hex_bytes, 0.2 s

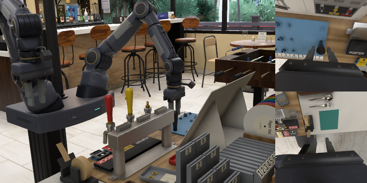R -318 268 966, 0 100 0, -64 0 -77, 30. L 150 492 1452, 0 100 0, -64 0 -77, 41. Base. Camera 579, -1 25 97, 100 4 0

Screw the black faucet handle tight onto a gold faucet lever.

800800800800800800BB28037F681B8008008009FD800800800
